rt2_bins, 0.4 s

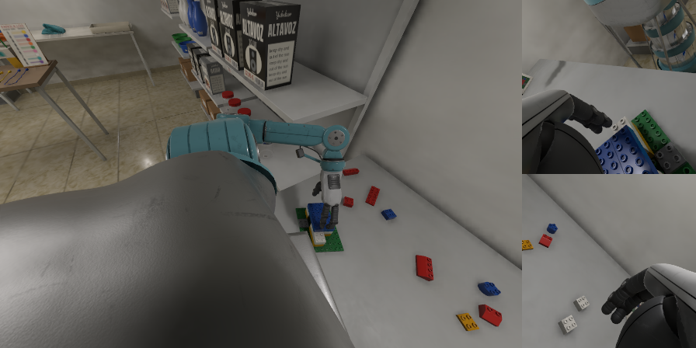R 469 -300 237, 0 0 -100, 96 29 0, 51, tips 15 14 124, 21 80 125, 4 79 125. L 332 313 99, -2 2 -100, 12 99 1, 96, tips 15 11 123, 23 -101 126, 6 -105 126. Base. Head 78 49. Camera 91 76 584, 14 65 -75, 98 -21 0

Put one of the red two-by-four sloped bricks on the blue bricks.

0 128 128 128 128 128 128 119 128 128 128 128 128 128 128 128 128 159 152 137 127 128 181 0 128 128 128 128 127 128 128 128 128 128 128 128 128 128
